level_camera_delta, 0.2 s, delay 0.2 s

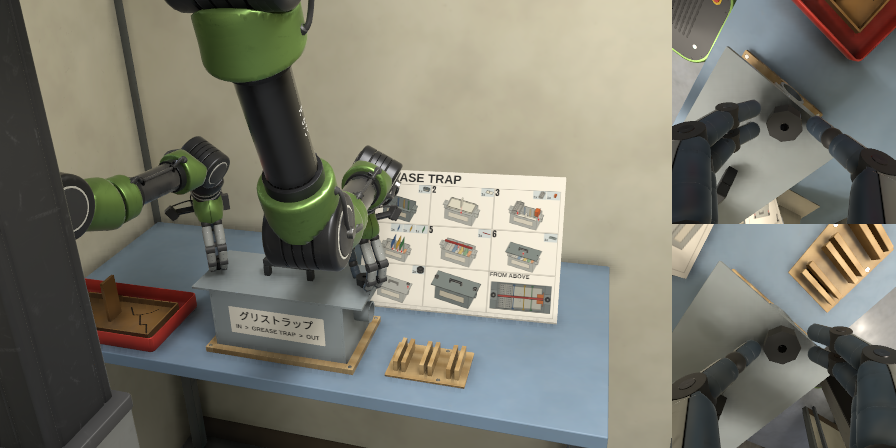R 14 668 1200, 3 100 -6, 48 -7 -87, 43, tips 0 -31 145, 12 29 146, -12 30 146. L -285 666 1307, 2 100 -6, -26 6 96, 42, tips 0 30 145, 12 -29 146, -12 -30 146. Base. Camera 831, -3 42 91, 100 6 0

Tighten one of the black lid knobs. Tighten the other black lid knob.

R500499502501378501502t500500500i500501500m500501500 L500500501500378501502t500502500i500500500m500500500 B500500500
